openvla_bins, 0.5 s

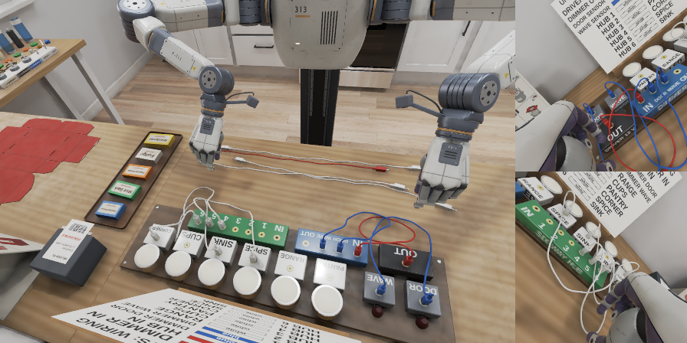R -124 -28 801, -3 62 79, -26 75 -60, 14, tips 15 27 124, 15 67 125, 6 43 74, -10 40 66, -21 39 60. L 349 53 606, 6 66 75, 37 -71 60, 13, tips 15 -27 124, 15 -67 125, 7 -43 74, -10 -40 66, -21 -39 60. Base. Camera 1485, -12 -65 -75

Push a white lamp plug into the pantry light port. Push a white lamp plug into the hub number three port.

91 94 180 137 103 147 37 128 128 128 128 128 128 128 128 128 128 128 128 128 128 128 154 92 205 107 180 98 35 128 128 128 128 128 128 128 128 128 128 128 128 128 128 128 128 128 128
